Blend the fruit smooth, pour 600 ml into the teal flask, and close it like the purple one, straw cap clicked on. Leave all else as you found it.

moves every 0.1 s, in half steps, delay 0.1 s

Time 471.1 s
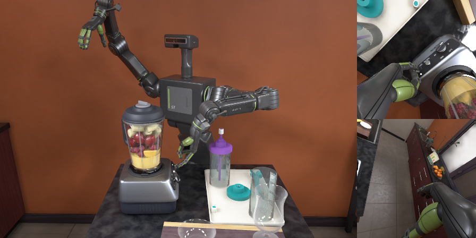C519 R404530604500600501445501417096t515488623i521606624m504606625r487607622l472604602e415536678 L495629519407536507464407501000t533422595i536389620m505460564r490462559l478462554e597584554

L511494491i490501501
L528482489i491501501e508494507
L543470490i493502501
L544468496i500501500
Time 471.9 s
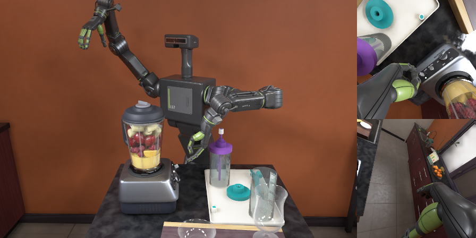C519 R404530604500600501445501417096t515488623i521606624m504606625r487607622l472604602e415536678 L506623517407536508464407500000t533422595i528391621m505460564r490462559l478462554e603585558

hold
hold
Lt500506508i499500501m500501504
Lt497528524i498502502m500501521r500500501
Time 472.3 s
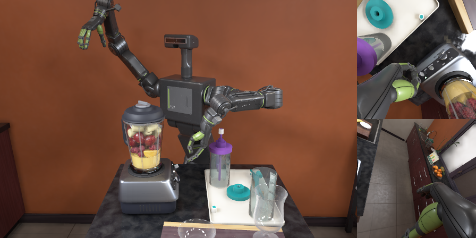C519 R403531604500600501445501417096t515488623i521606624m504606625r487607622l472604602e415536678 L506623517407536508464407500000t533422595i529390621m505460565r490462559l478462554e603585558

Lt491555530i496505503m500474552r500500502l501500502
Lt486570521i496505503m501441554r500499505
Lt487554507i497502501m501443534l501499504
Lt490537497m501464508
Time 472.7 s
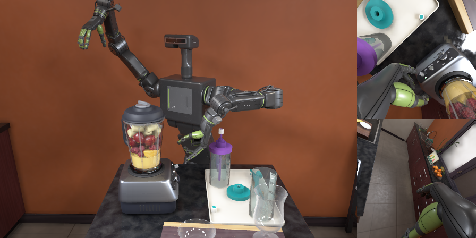C519 R404530604500600501445501417096t515488623i521606624m504606625r487607622l472604602e415536678 L506623517407536508464407500062t522485628i524394624m505422624r490462562l479462556e603585558

Lt495520496m501482500
Lr500499501
Lr500499501l500500501
L501500502t500493501i500508501m500506499r500499502
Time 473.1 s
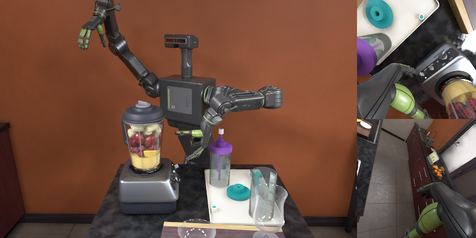C519 R404531604500600501445501417096t515488623i521606624m504606625r487607622l472604602e415536678 L506623517407536508464407500096t515512623i523394624m507395626r490461564l479461559e603585558

L501504497504496500500t500485501i500516501m500511499
L503508489511492499500t500485501i500515501m500511500
L503516477521486497500t500488500i500512500m500512500
L505526468530482497500t500487500i500512500m500512500
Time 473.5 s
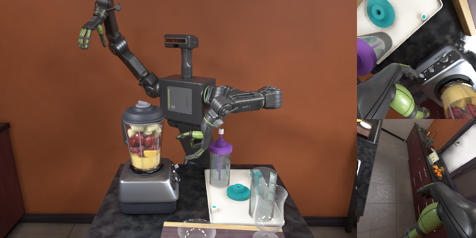C519 R404530604500600501445501417096t515488623i521606624m504606625r487607622l472604602e415536678 L506624515407536506463407492074t515497625i523410625m507406625r490460566l478461560e602585557

L505530463535480497500t500486500i500512500m500512500
L506532462535478497500t500495500i500505500m500512500
L507532459537476497500t500497500i500505500m500505500
L507532459537476497500t500498500m500505500
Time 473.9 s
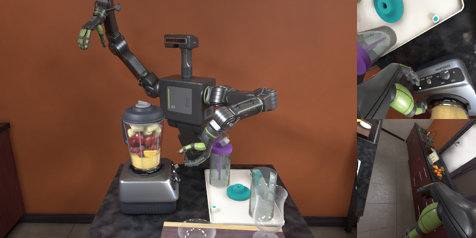C519 R403531604500600501445501417096t515488623i521606624m504606625r487607622l472604602e415536678 L507632506407538501465414463048t515485625i523422625m506421625r490460566l478461560e596585553

L507532459535476497500
L505530460535478497500t500497500
L499526466530480497500t500489498i500506499m500506498r500499498l501499498
L491524471521484497500t500499500i501500500m500501500r500499500l501500500
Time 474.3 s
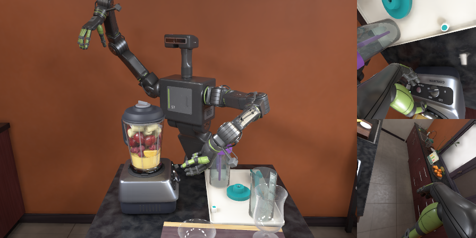C519 R404530604500600501445501417096t515488623i521606624m504606625r487607622l472604602e415536678 L509639496409540496472429435042t515482625i523425625m506425625r490460566l478461560e585588547

L481518478512490498500m500499500r500500501
L475512489504496500500m500497501l500500501
L473508497i500499500
L475508500500500500500e476516493
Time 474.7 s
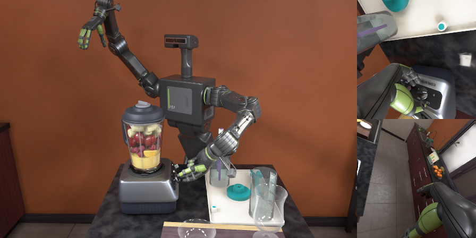C519 R403531604500600501445501417096t515488623i521606624m504606625r487607622l472604602e415536678 L505644492409542494475435428041t515481624i524425625m506425625r490460566l479461560e576592544

L480504502e482516496
L489502501t500494500i500506500m500506500e490512499
Li500511500m500511500
L499498503t500494500i500505500m500505500
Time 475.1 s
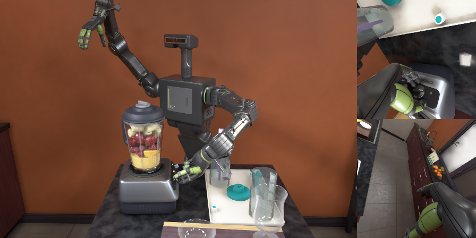C519 R403530604500600501445501417096t515488623i521606624m504606625r487607622l472604602e415536678 L501645491409542494475436428035t515479625i524428625m506428625r490460566l479461560e572595543

Lt500495500i500505500m500505500
Lt500496500i499500500m500501500
Lt500496499i499503499m500502499
Lt501486496i499508498m499507497r500500498l500500498
L499498503t502477492i499513496m499512495r500500497l501500497
L499498503498500501500t502475491i498514496m499513495r500500497
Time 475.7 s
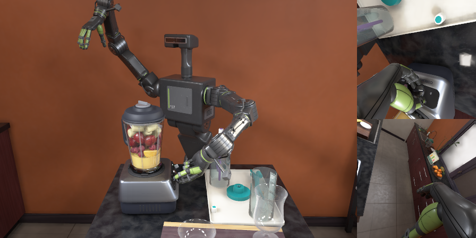C519 R403530604500600501445501417096t515488623i521606624m504606625r487607622l472604602e415536678 L501645491409542494475436428024t515472624i524433625m506434625r490460566l479461559e572595543

L499498503489506501500t502475491i498515495m500513495r500500497l501499497
L499498503479514503500r500500497
L500498500463524504500t502477492i498514496r500500497l500500498
L500500500448534506500t501482494i498511497m500509497r500500497l500500498
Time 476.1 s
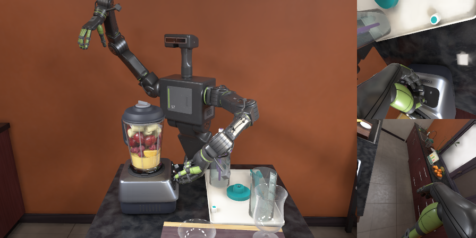C519 R404530604500600501445501417096t515488623i521606624m504606625r487607622l472604602e415536678 L501645491409540495472430434021t515471624i524434625m506436624r490460562l479460555e574594543

L499500498438542507500t501488496i498508498m500506498l500500498
L499498498432546506500t501493498i499505499m500503499r500499498l500499498
L497496499432548501500t501495499i499504499m500502500r499498500l500499500
L496494497433548499500l500500501
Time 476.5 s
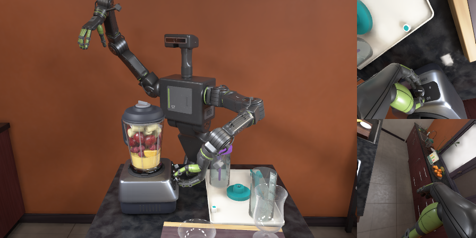C519 R404530604500600501445501417096t515488623i521606624m504606625r487607622l472604602e415536678 L501645491407536507463409481022t515472624i524434625m506436625r490460559l479460553e581593545

L495494498432548497500r500500502l500500502e524492510
L494492501433548494500
L495492503431546491500t501493499r500500502
L493492504431544488500t502492498i499505499r500500501
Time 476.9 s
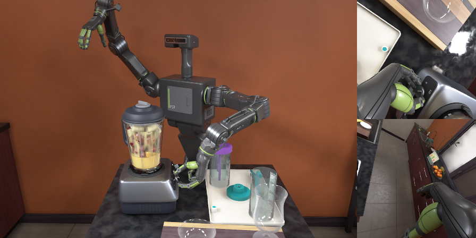C519 R404530604500600501445501417096t515488623i521606624m504606625r487607622l472604602e415536678 L501645491413546520465416541023t514472624i524434625m506435625r490459560l478460555e587592548

L493492504435540486500t501491498i499506499m500503498
L494492506442536487500e517492509
L494494506456526490500t502490497i499508498m500505498r500500498l501500499
L494496506471516493500t501492498i500506499m500504499r500500499l500500499
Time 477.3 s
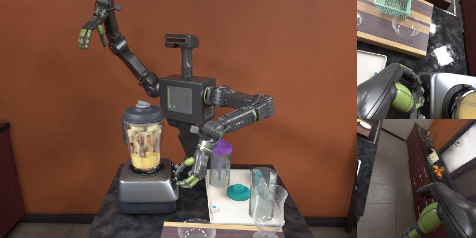C519 R404530604500600501445501417096t515488623i521606624m504606625r487607622l472604602e415536678 L501645491425564519478450584022t515472624i523433625m506435625r490459561l478459555e592591550

L496496505486508496500t500498500i500502500m500501500
Lt500502500i500499500m500499500r500500501l500500501
Lt500504500i499497500m500497500
Lt500505500i500495500m500495500
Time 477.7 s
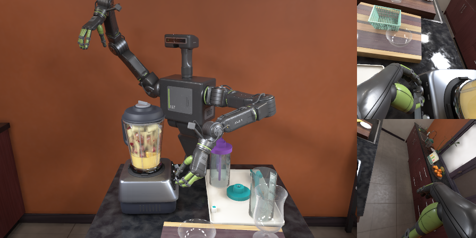C519 R404530604500600501445501417096t515488623i521606624m504606625r487607622l472604602e415536678 L501645491429569516484463591024t514473624i524433626m506435625r490459560l478460554e593591551

Lt501509500i500491499m500489500r500500502l500500502
Li500494500m500488500l501501503
Lm500494500r500500502
Lm500499500r500500502l500501503
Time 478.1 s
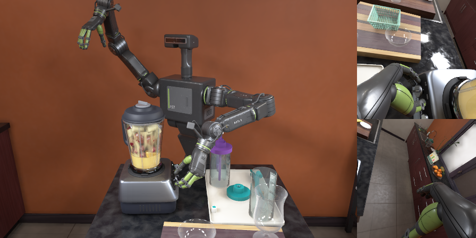C519 R403531604500600501445501417096t515488623i521606624m504606625r487607622l472604602e415536678 L500644491429569516484462591042t515481624i523425625m506424625r490459562l478460557e593591551

Lm500502500r500500502
Lr500500502l500500501
hold
L501498502501498502500i500501499r500501501
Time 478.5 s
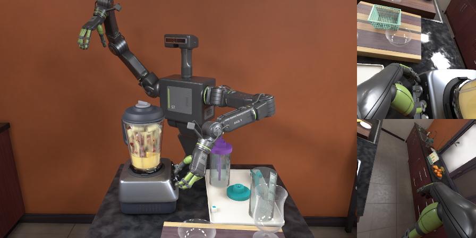C519 R404530604500600501445501417096t515488623i521606624m504606625r487607622l472604602e415536678 L500645491429569516484462591044t515483624i523424626m506424625r490459565l478461559e593591551

L501498502514492504500t500499500m500501500
L501500502529482507500t500496500i500504500m500505500
L503502501547472510500
L503502501558466513500t500498500i501500500m500501500
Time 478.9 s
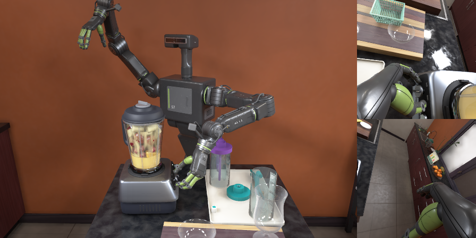C519 R404530604500600501445501417096t515488623i521606624m504606625r487607622l472604602e415536678 L501645491426565518479452585041t515481624i523426625m506425625r490460566l479461559e592591550

L501500502552468512500t500489499i500504499m500504499r500500499l500500499
L502498503539476508500t500498500i500502500m500501500r499500500l501500500
L502498503520488503500t500491499i499506500m500506499r500500498l500500499
L501498502505496502500t500499501i500503501m500504501r500500501l500500501
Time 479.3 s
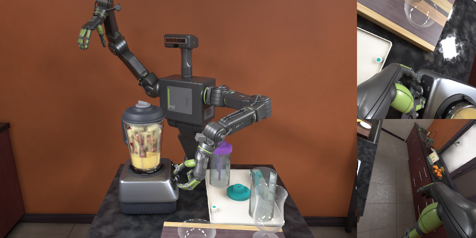C519 R403531604500600501445501417096t515488623i521606624m504606625r487607622l472604602e415536678 L501645491416550521468423555029t515474624i524430625m506430625r490460565l479461559e589592548

Li500504500
L499496503t500495499i500503499m500502499r500500501
Lt501483495i499507498m500506497r500500497l501500497
Lt503474490i499512496m500511495l501500497
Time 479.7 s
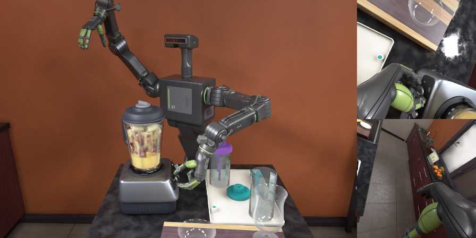C519 R404530604500600501445501417096t515488623i521606624m504606625r487607622l472604602e415536678 L501645491415549521467421552026t515473624i524433625m506432626r490460566l478461560e588592548

Lt503476491r500500497
L499498503497502499500t503475491i498514496m500514495r500500497l501500498
L499496503485510497500t503476492l501500498
L499496503469518494500r500500497l500500498
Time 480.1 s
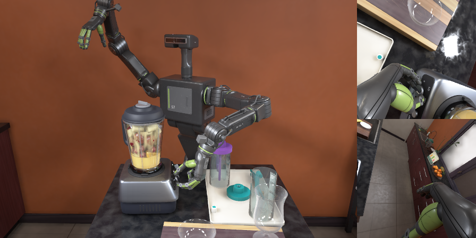C519 R404530604500600501445501417096t515488623i521606624m504606625r487607622l472604602e415536678 L501645491416549521468422553022t515470623i524433625m506432625r490460562l479461556e588592548

L497494504453528490500t503476491r500500497l500500498e513490507
L496492505442534487500
L496494505447532486500t503478492i498512496m499512495r500499498l500499498
L496494505460522490500t503479493i498512497l500499498
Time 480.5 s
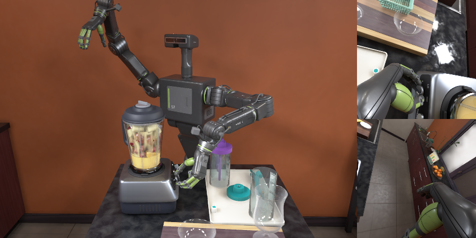C519 R404530604500600501445501417096t515488623i521606624m504606625r487607622l472604602e415536678 L501645491424562520476445580022t515470624i524433625m506433625r490460559l479461554e592591550

L497496504479512496500r500499498
L499496503t504480493i499511497r499499499l500499499
hold
Lt503481494m500511496r499499499l500499499
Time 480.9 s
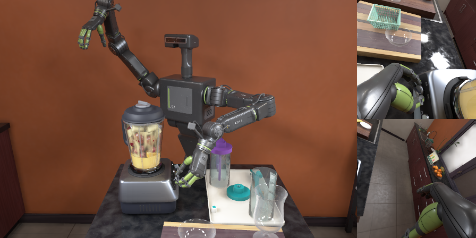C519 R404530604500600501445501417096t515488623i521606624m504606625r487607622l472604602e415536678 L501645491429568516484462591022t515470624i524433625m505433625r490459557l479459552e593591551

Lr500498499
hold
hold
hold
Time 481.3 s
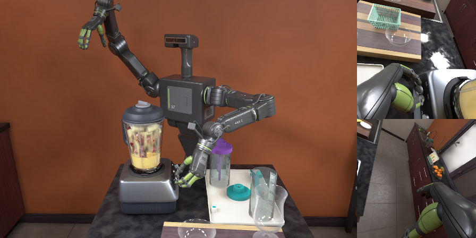C519 R404530604500600501445501417096t515488623i521606624m504606625r487607622l472604602e415536678 L501645491428568516484462591022t515470624i524434625m505433625r490457556l478458551e594591551

hold
hold
hold
hold
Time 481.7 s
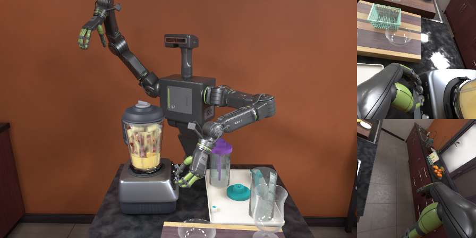C519 R404530604500600501445501417096t515488623i521606624m504606625r487607622l472604602e415536678 L501645491428568516484462591022t515471624i524434625m505433625r490457556l478458551e593591551

hold
hold
hold
hold
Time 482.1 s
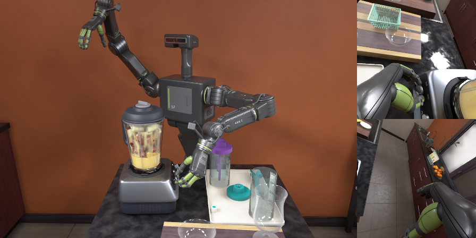C519 R404530604500600501445501417096t515488623i521606624m504606625r487607622l472604602e415536678 L501645491428568516484462591022t515471624i524434625m505433625r490457556l478458551e593591551

hold
hold
hold
hold
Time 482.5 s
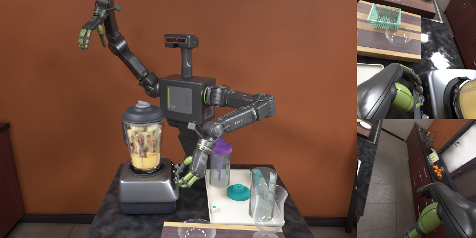C519 R404530604500600501445501417096t515488623i521606624m504606625r487607622l472604602e415536678 L501645491428568516484462591022t515471624i524434625m505433625r490457556l478458551e593591551

hold
hold
hold
hold
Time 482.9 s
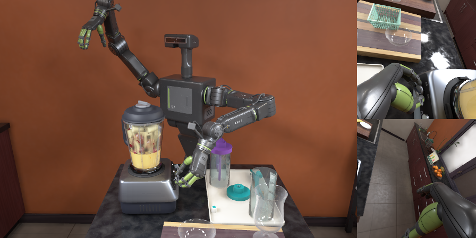C519 R404530604500600501445501417096t515488623i521606624m504606625r487607622l472604602e415536678 L501645491428568516484462591022t515471624i524434625m505433625r490457556l478458551e593591551

hold
hold
Lt504480494i498511497m501512495
hold
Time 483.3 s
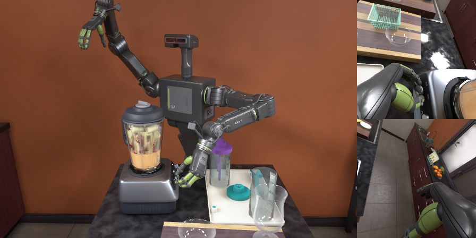C519 R404530604500600501445501417096t515488623i521606624m504606625r487607622l472604602e415536678 L501645491428568516484462591022t515471624i524434625m505433625r490457556l478458551e593591551

hold
hold
hold
Lt504481494i498510497m499511495
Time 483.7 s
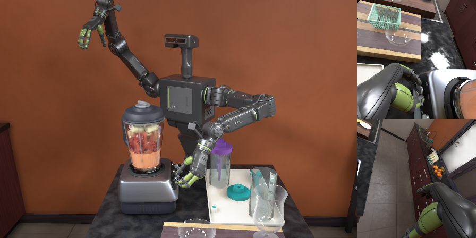C519 R404530604500600501445501417096t515488623i521606624m504606625r487607622l472604602e415536678 L501645491428568516484462591022t515471624i524434625m507433625r490457556l478458551e594591551

hold
hold
hold
hold
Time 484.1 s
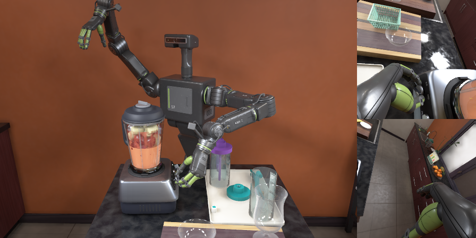C519 R404530604500600501445501417096t515488623i521606624m504606625r487607622l472604602e415536678 L501645491428568516484462591023t515471624i524434625m506433625r490457556l478458551e594591551

Lt504480493i498511497
hold
hold
Lt505479493m500512495
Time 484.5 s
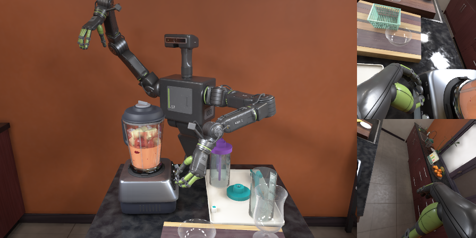C519 R404530604500600501445501417096t515488623i521606624m504606625r487607622l472604602e415536678 L501645491428568516484462591022t515471624i524434625m506433625r490457556l478458551e594591551

hold
hold
hold
hold
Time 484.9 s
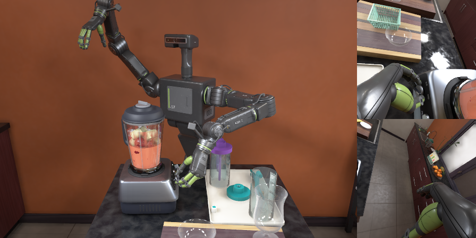C519 R404530604500600501445501417096t515488623i521606624m504606625r487607622l472604602e415536678 L501645491428568516484462591022t516471624i524434625m506433625r490457556l478458551e594591551

hold
hold
hold
hold
